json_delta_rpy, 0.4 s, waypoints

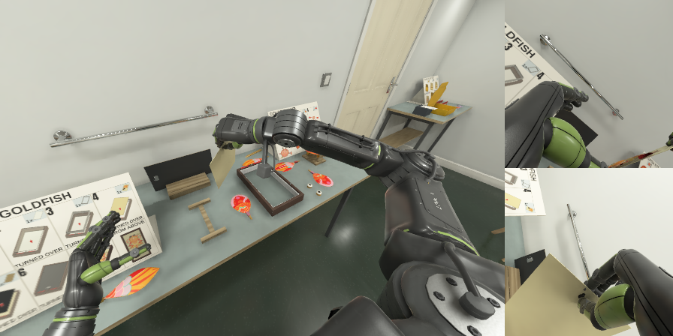R 531 -175 351, 70 2 -72, 44 78 45, 0, tips 16 40 122, 21 51 126, 4 50 124, -12 48 120, -27 49 109. L 423 107 255, 47 -88 10, -83 -48 -29, 96, tips 15 12 123, 21 -106 124, 4 -106 125, -13 -107 122, -28 -104 102. Base. Camera 98 -42 602, 70 -37 -60, -47 -88 0

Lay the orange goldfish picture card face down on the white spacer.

{"right": {"position": {"x": 1.5, "y": -32.3, "z": 4.5}, "rotation": {"roll": -12.1, "pitch": 0.9, "yaw": 12.6}, "thumb": {"thumb_x": 0.6, "thumb_y": 12.2, "thumb_z": -4.9}, "index": {"index_x": -1.3, "index_y": -11.8, "index_z": -5.3}, "middle": {"middle_x": 0.5, "middle_y": -2.5, "middle_z": -1.7}, "ring": {"ring_x": 0.1, "ring_y": -1.0, "ring_z": -0.4}, "little": {"little_x": 0.0, "little_y": -0.1, "little_z": 0.0}}, "left": {"position": {"x": -0.1, "y": 0.1, "z": 0.3}, "rotation": {"roll": 0.0, "pitch": -0.1, "yaw": 0.0}}, "base": {"forward": 0.1, "left": -0.1, "turn_left": 0.0}}
